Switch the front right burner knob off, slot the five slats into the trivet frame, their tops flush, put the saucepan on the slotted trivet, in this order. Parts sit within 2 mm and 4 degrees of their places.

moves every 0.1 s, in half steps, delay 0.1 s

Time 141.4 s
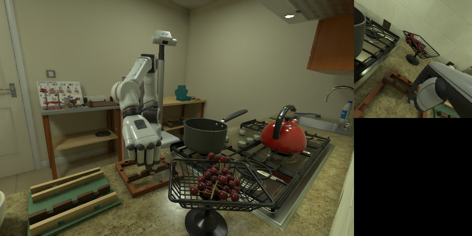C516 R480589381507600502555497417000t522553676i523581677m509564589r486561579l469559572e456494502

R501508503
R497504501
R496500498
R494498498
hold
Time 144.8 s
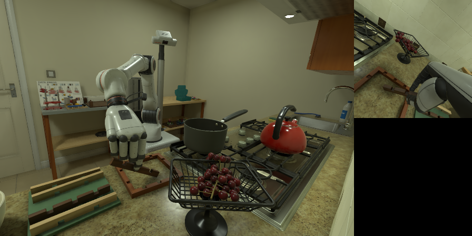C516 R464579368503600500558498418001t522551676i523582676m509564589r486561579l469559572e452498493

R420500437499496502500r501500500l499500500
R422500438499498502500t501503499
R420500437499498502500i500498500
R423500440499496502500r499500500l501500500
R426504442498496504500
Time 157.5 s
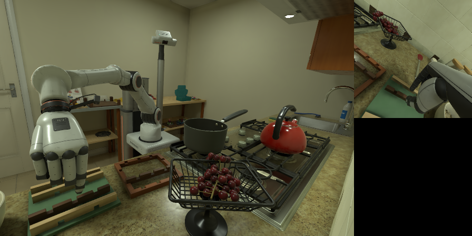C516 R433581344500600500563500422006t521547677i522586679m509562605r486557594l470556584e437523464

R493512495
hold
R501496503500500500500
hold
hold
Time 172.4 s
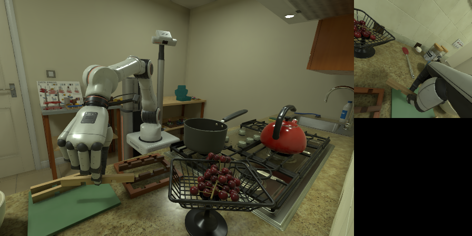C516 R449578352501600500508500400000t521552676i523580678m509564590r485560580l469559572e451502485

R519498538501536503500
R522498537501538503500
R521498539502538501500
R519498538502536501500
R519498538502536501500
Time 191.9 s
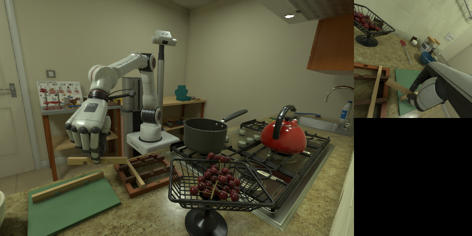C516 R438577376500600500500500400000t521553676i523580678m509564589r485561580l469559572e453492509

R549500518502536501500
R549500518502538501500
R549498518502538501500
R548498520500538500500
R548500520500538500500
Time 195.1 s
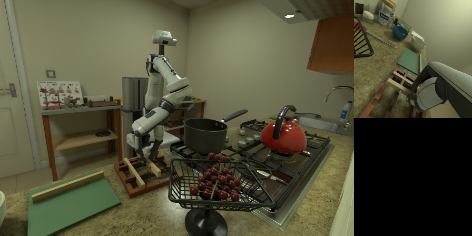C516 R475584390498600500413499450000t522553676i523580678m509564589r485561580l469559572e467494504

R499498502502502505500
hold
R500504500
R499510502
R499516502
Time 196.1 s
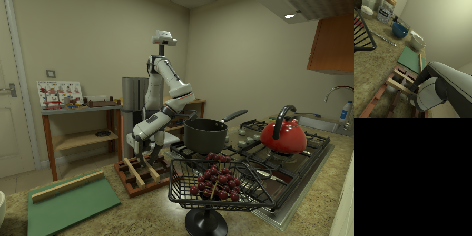C516 R475588390495600501413496451000t522553676i523580678m509564589r485561580l469559572e469495501

R500506500
R501508498
R503508499498500499500
R503510499
R500512500497500497500
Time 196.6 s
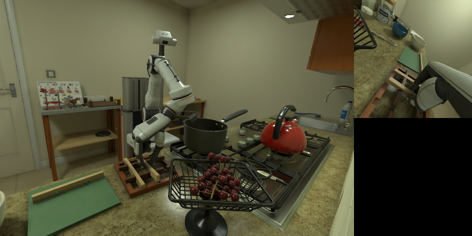C516 R475589390495600500413496451000t521553676i523580678m509564589r485561580l469559572e469495501

R498512499
R500514500
R500514500
hold
hold
Rt505519494
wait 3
R500500500
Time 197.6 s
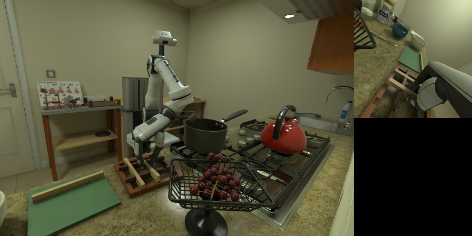C516 R475590390497600499413496451000t520553676i523580678m509564589r485561580l469559572e468495502

R500488500
R500480500
R499474502
R499484502
hold
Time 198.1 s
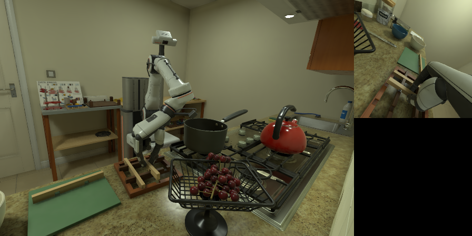C516 R475586390497600499413497451000t521553676i523580678m509564589r485561580l469559572e468495503

hold
hold
hold
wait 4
R500494500505498504500
R501490498510498508500
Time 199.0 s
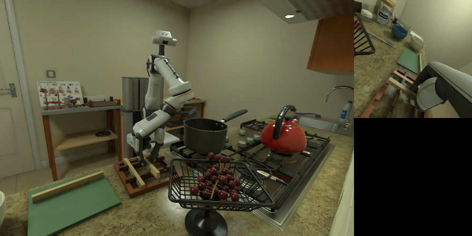C516 R475586390496600501413496451000t521553676i523580678m509564589r485561580l469559572e468495502

R503488499511498509500
R502490501510498506500
R499496502
R497504501
R497510501
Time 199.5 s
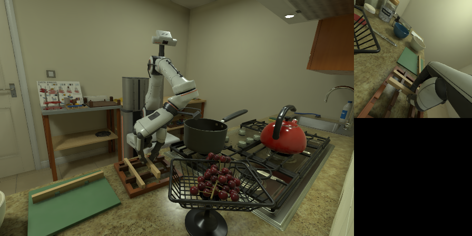C516 R475584390491599507414496449000t521553676i523580678m509564589r485561580l469559572e470496499

R499514502
R499516502
R499514502
R499514502
R499512502
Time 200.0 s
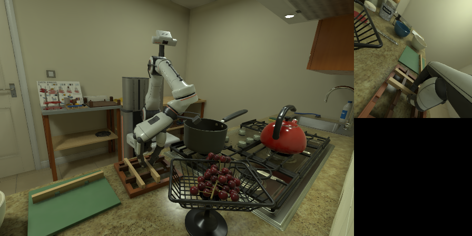C516 R475589390491599507414496449000t521553676i523580678m509564589r485561580l469559572e470497498

R500508500
R500504500
R500502500
R500502500498500499500
R500502500496500498500
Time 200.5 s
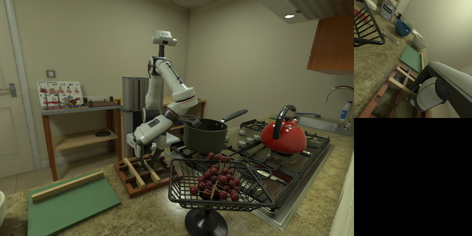C516 R476591389491599507414496449000t521553676i523580678m509564589r485561580l469559572e471497497

R499502502496500498500
R499504502
R499504502
hold
Rt505520493i503482493
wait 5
Rt502510497i501491497
R499500502t499500500i500499500
Rt500499500i500501500
R497498501t500499500i500501500
R497480503t501498500i500502500
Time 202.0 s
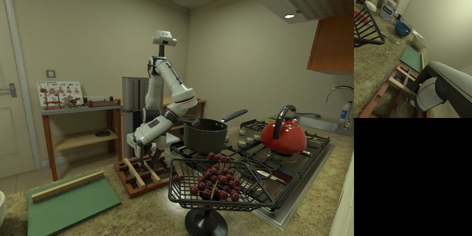C516 R476591389492600505414495449000t521551677i523581678m509564589r485561580l469559572e470497498

R497460501498498499500t501498500i500503500
R490442498498492499500t500496499i499504499
R481440492501484498500t500497500i499503500m500498504r500498503l501498503
R473458487501474498500m500499506r501496505l500498504
R466484484501466498500m500499511r501497509l500497508
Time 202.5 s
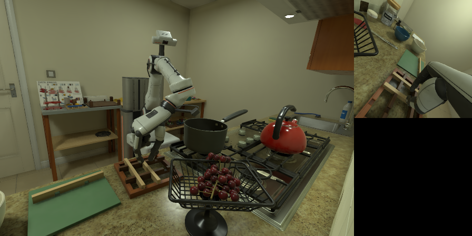C516 R474581388492600505417496444006t521547676i522585678m509564590r485561580l469559573e468495502

R461498484501464498500m500499509r501500506
R459498483499464497500m499501506r500500504l501500504
R459500483499464497500m499500503r499500503l501500502
R459500483499466497500m500500503r499500503l501500502
R460500482499464497500m500500503r500500503l500500502
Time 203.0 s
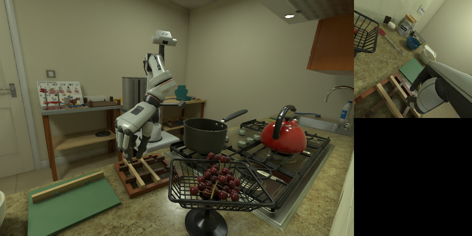C516 R464579383493600504440499420007t521546677i522586678m509563601r486558589l469556581e462493508

R460498482497464497500i500501500m500500503r500500503l500500503
R458498481497464497500l501500502
R457498483499464497500r500499501
R459500483499464497500
R460500482499466497500
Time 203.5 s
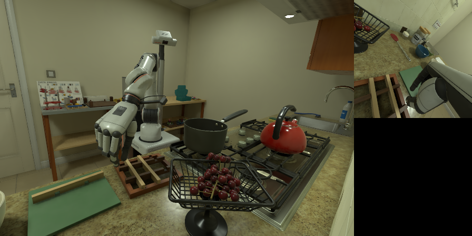C516 R453579378494600503471501404007t521546677i522587678m509562605r486558594l470556584e458492509

R458500481499466497500
R457500483499464497500
R459500483499466497500
R460500482499466497500
R460500482499464497500
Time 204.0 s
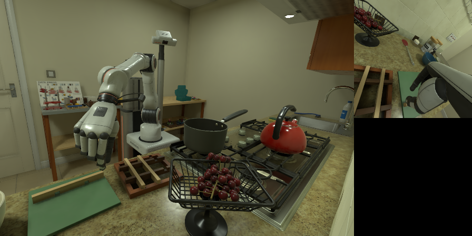C516 R442579372495600501505501400007t521546677i522587678m509562605r486557593l470556584e453494504

R460500482500464496500
R462500482500466496500
R462502482501466498500
R461502484501464498500
R459502483500464496500
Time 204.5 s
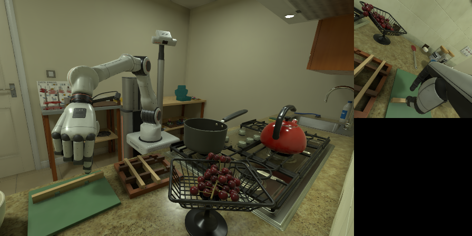C516 R432579367497600500538501408007t521546677i522587678m509562605r486557593l470556584e445499492

R462502482500466496500
R467506485501470498500
R478516491500478500500
R488522497500488500500
R497514501
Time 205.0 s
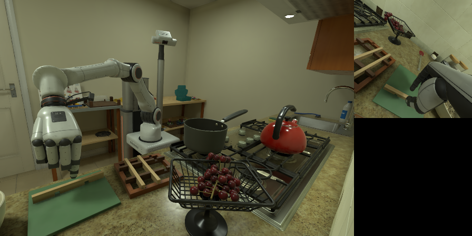C516 R422581362499600500564500423007t521546677i522587678m509562605r486557593l470556584e436509480

hold
hold
hold
hold
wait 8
R504510500
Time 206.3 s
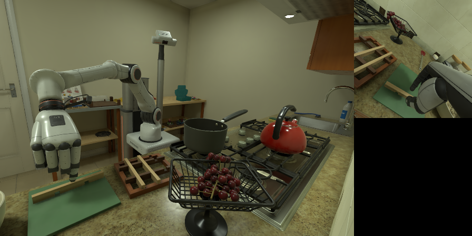C516 R422583362500600500565500424007t521546677i522587678m509562605r486557593l470556584e436510479

R505522498501498498500
R504526500
R499522502500500500500
R501518503
R501518503
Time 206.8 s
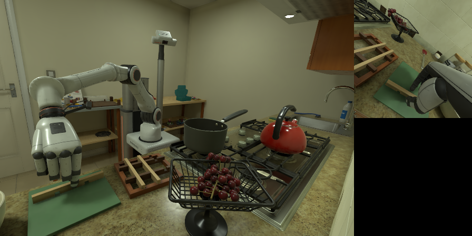C516 R423590361500600500565500424007t521546677i522587678m509562605r486557593l470556584e435511477

hold
hold
hold
Rt500505500i500495500
hold
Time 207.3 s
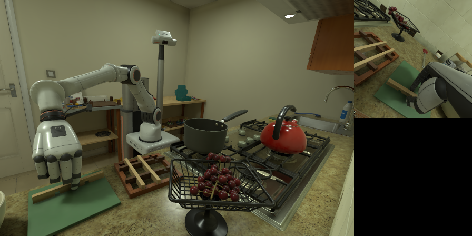C516 R423591361500600500565500424006t521546677i522587678m509562605r486557593l470556584e435511477

Rt500505500i500494500
Rt500504500i501494500
Rt500501499i500498499
Rt501508497i502492497m500500498r500501498l500500499
Rt502516494i503486494m500499495r500500496l500500496
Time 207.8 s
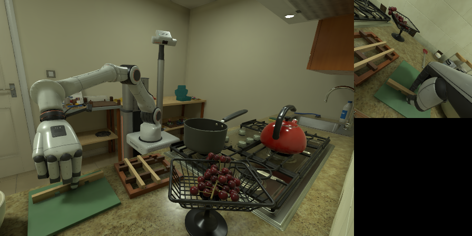C516 R423591361500600500565500424000t521551676i523581678m509562605r486557593l470556584e435511477

Rt502520493i503481493r500500496l501500496
Rm500500495r500500496l501501496
Rt502518494m500500495r500500496l501501496
Rr500501496
Rm500500496r500501496l500501497
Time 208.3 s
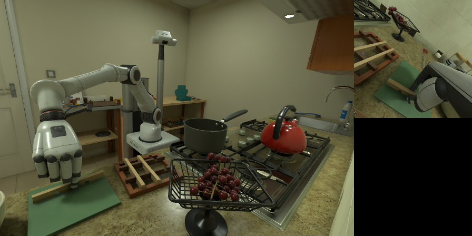C516 R423591361500600500565500424000t521552676i523580678m509562597r486557586l470557578e435511477

Rm500500496r500501496l500501497
R501488503
R501468503m500500496r499501497l500501497
R507446505500504500500
R514428508500510500500m500501497r499502498l500501498
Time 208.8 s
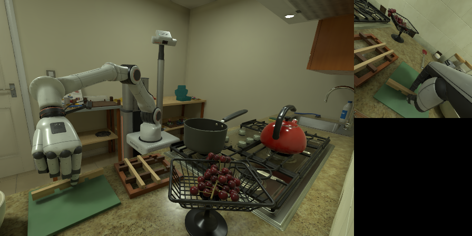C516 R423587361500600500565500424000t521552676i523580678m509562592r486558581l469558574e435511477

R528438516500520500500
R540468525500530500500m500502498r500502499
R545494527499536502500
R549498529499538502500
R549496529500536500500
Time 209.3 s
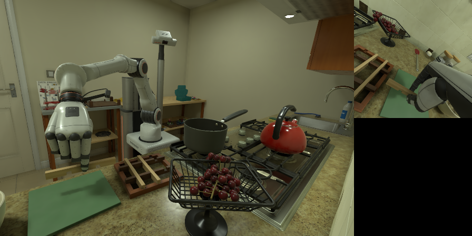C516 R433578367500600500541500409000t521552676i523580678m509565589r486560580l469559572e445499492

R549496529498536499500
R549498529499536502500
R549496529499536502500
R550496527500536500500
R549496529500536500500
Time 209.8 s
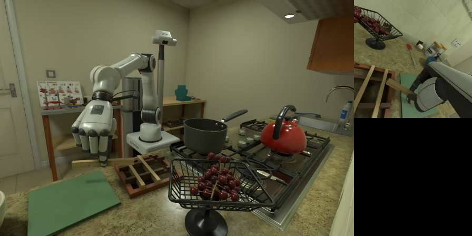C516 R446578374500600500507500400000t521552676i523580678m509565589r486560580l469559572e453493507

R549498529500536500500
R550498527500536500500
R550500527502536501500
R550500527502536501500
R549498529502536501500
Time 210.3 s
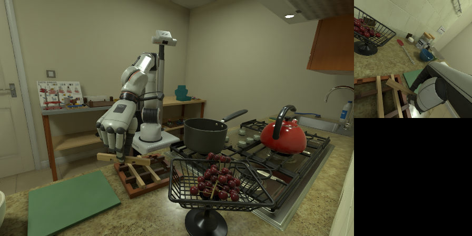C516 R458578381500600500476500403000t521552676i523580678m509565589r486560580l469559572e457491514

R549498529502536501500
R549500529500538500500
R547500528500538500500
R547500528502538501500
R546502525504536500500
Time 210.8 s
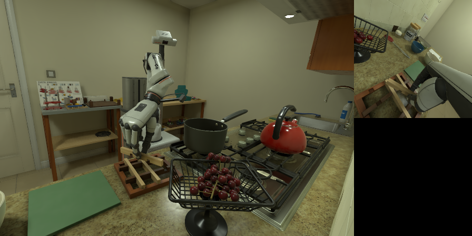C516 R471578388499600498444498417000t521552676i523580678m509565589r486560580l469559572e460491517

R548502526504538500500
R547502528503538499500
R547506528503536499500
R543514526504534500500
R533524520504526500500
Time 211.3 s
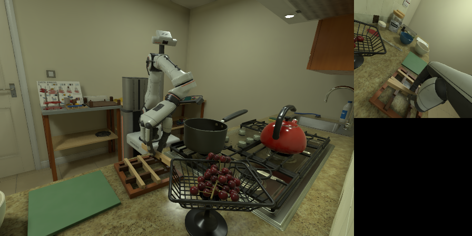C516 R483578395499600498419498442000t521552676i523580678m509565589r486560580l469559572e466492512

R519532512503514499500
R506530507503506499500
hold
R499502502
hold
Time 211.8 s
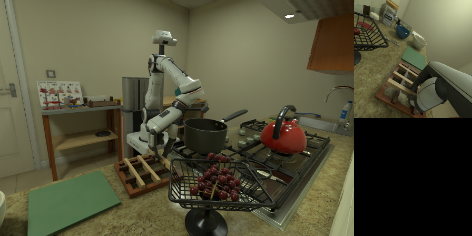C516 R487584397499600499413499450000t521552676i523580678m509565589r486560580l469559572e469493507

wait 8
R497498501
hold
hold
hold
R498498499501502503500t503518494r499501499
R498498499500504506500
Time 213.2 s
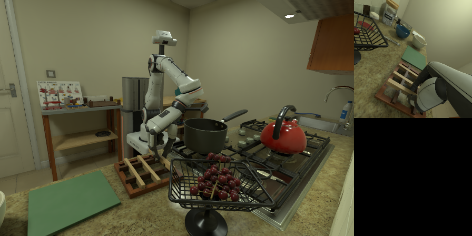C516 R487584397499600500413499450000t521552676i523580678m509565589r486560580l469559572e469493507

R500498500500502506500
R500498500502502505500
R499500502
R499504502499500502500
R497510501
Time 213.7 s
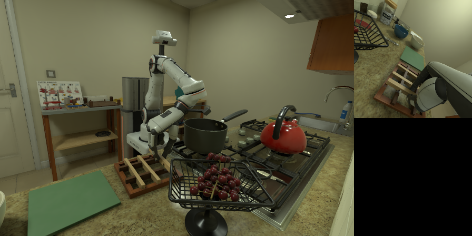C516 R487584397494600501412496452000t522552676i523580678m509565589r485561579l469559572e471494505

R497514501
R499516502
R499514502
R499514502
R499512502
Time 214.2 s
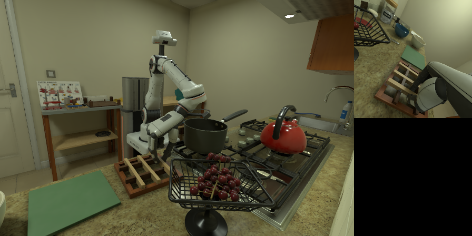C516 R487588397494600500413495452000t522552676i523580678m509565589r485561579l469559572e471495504

R499508502
R500506500
R501504498
R501502498498500499500
R500502500497500497500
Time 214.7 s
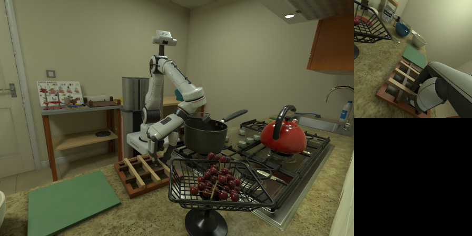C516 R487591397494600500413495452000t521552676i523580678m509565589r485561579l469559572e472495503

R499504502497500497500
R497504501
R497504501
hold
R499502502
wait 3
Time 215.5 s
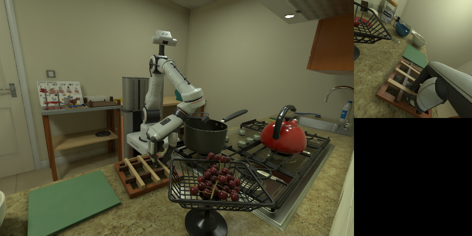C516 R487592397495600498412495452000t521551676i523580678m509565589r485561579l469559572e471495504

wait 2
Rt502509497i502491497
R497500501t499500500i500499500
R497498501t500499500i500501500
R499496502t500499500i499502500
R499478502t500499500i499502500
R499456502t500498500i499503500
R499430502t501498500
R501414503499498502500t500498500i499503500m500497504r500498505l501498504
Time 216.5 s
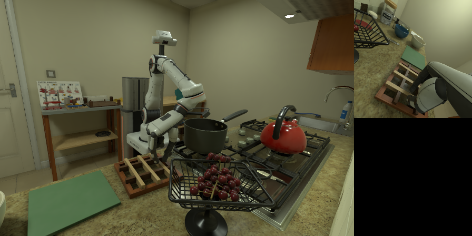C516 R487585397496600499412495452003t521549676i522583678m509565589r485561579l469559572e471494505

R504404506502494505500i500503500m500499505l500498504
R507400509503488510500t500499500m499498510r501496506l500498508
R510394513504484512500t500499500m499500507r501498507l500498506
R513392516505482515500m500500504r500499506l501500504
R513396516505482515500m500500503r499501505l501500502
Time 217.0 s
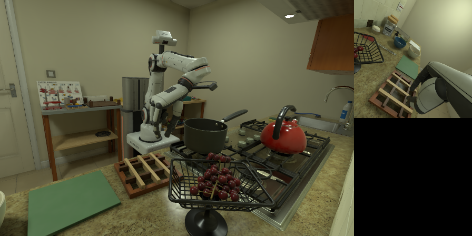C516 R488558399488599499418490444006t521547676i522587678m509562599r486557589l469556581e469493511

R512408513505484515500m500500503r500500503l501500502
R509430510504488510500m499500503r500500503l501500502
R508454507501492507500m499500503l501500502
R502476505501496503500m500500503l501499502
R499492502502498501500m500500503
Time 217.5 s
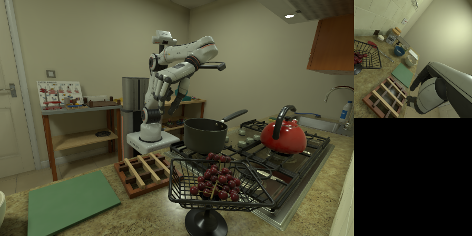C516 R491538402479598500427484434006t521547676i522587678m508562604r486557594l470556584e469492513

hold
hold
hold
Rt500493502i500509502m499500506
Rt499474504i500529504m498507531
Rt500455502i507542503m498539561
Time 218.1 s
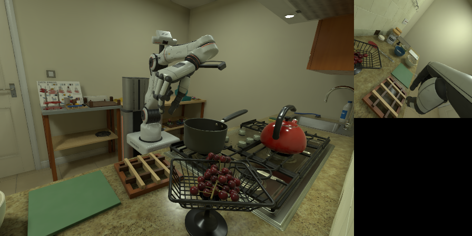C516 R491538402479598500427484434013t521543677i523592680m508561610r486557594l470555585e469492513

Rt501451498i508542498m500575561
Rt501463495i506531495m503569536
Ri506518495m500546509
Rm500520500
hold
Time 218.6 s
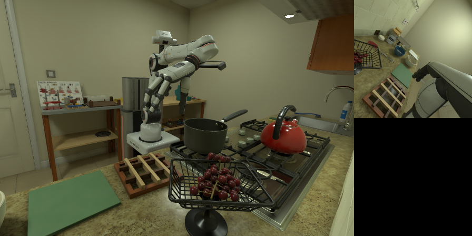C516 R491538402479598500427484434136t521486675i533644679m508642678r486557594l470555585e469492513

Rm500504500
Ri500506498m501501500
R499500502t500507501i500502499m501498500
R508498507500496504500t500513502i500496500m501492500
R520496515501490509500t500516501i500492499m500488500
R534496523504482512500t500513500i500496498m500488500
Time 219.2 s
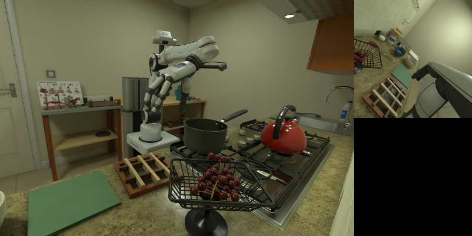C516 R492538402477597500429483432124t522495677i534637680m509643678r486557594l470555585e469492513

R544496529506476517500t500510500m500488500
R552496532507474520500t499511500i500495499m500488500
R555496535507474520500t500513500i500489500m500488500
R555496535507474520500t500511500i500488500m500488500
R555496535506472522500t500509500i500488500m500488500
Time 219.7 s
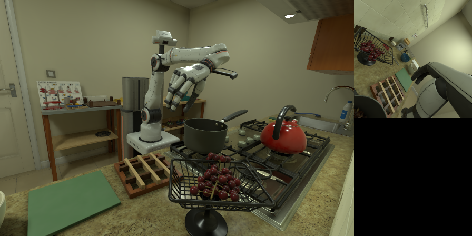C516 R505537410460591498450476417089t521515677i534626678m509623678r486557594l470555585e471492516

R553496535507472520500t500509500i500488500m500488500
R552496536507472520500t500501500i500488500m500495500
R550496536507474520500t500501500i500495500m500495500
R553496535507474520500t500502500i500495500
R553498535507472520500
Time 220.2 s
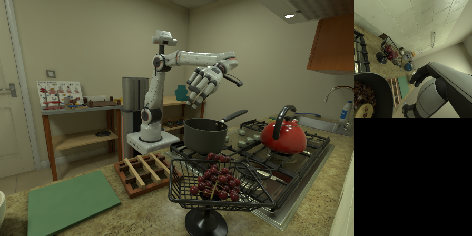C516 R519535419443581490479474406068t521521677i534611678m509610678r486557594l470555585e474492518

R550498536507472520500t500501500i500498500
R552498536507474520500t500507499i500496499m500496499r500500497l500501498
R552496536507474520500t500501500i500499500m500499500r499500500l500501500
R550496536508472518500i500501500m500501500r500500501
R548496537508472518500l500500501
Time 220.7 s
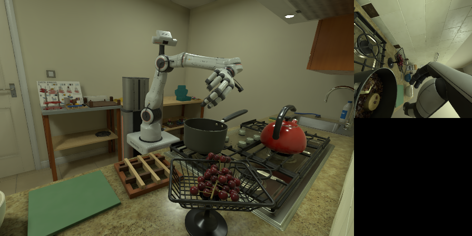C516 R533534428431569478510478403059t521527677i534607678m509607678r486557593l470556584e478493520

R550498537507474520500i500501500
R550498537507474520500
R548496535507472520500
R548496535507472520500
R551502540505474519500
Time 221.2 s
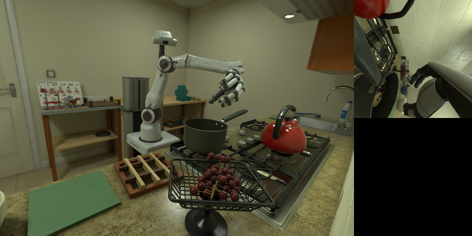C516 R547533437426556463538489408062t521525677i534608678m509609678r486557594l469556585e481493523

R555510544506474517500
R557522545505480515500
R550532542505488509500
R538534535503494503500
R523526522
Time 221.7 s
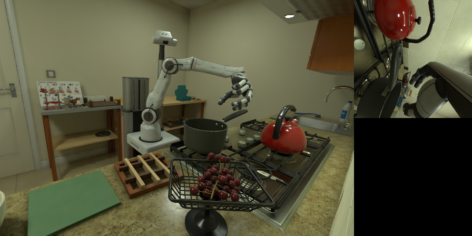C516 R563538449427547451555500417062t521525677i534608678m509609678r486557594l469556585e488495525

R509514510
hold
hold
hold
hold
